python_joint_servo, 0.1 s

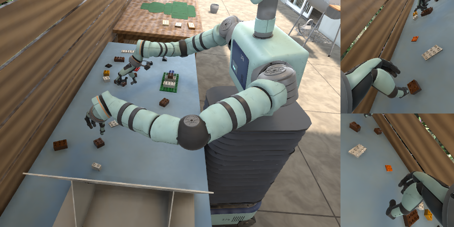R joints 47 42 -29 101 66 -93 61, 575 -185 814, -5 2 -100, 98 20 -5, 25, tips 13 13 91, 13 66 91, 5 37 62. L joints 78 46 -66 69 100 -54 5, 662 135 828, 0 0 -100, -71 70 0, 40, tips 13 -13 104, 18 -66 105, 3 -66 105. Torso joints 186. Base. Camera 485 764 1448, -11 -75 -65, -99 8 9
right.servo_j([0.819, 0.739, -0.513, 1.770, 1.150, -1.623, 1.069])
right.gripper.move(0.025)
right.move_thumb(0.013, 0.013, 0.091)
right.move_index(0.013, 0.066, 0.091)
right.move_middle(0.005, 0.037, 0.062)
left.servo_j([1.367, 0.800, -1.160, 1.198, 1.748, -0.943, 0.091])
left.gripper.move(0.040)
left.move_thumb(0.013, -0.013, 0.104)
left.move_index(0.018, -0.066, 0.105)
left.move_middle(0.003, -0.066, 0.105)
torso.move(0.186)
base.move(0.000, 0.000, 0.000)

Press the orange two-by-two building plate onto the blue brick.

right.servo_j([0.884, 0.640, -0.550, 1.653, 1.044, -1.666, 1.218])
right.gripper.move(0.026)
right.move_thumb(0.013, 0.012, 0.091)
left.servo_j([1.367, 0.801, -1.159, 1.198, 1.749, -0.943, 0.090])
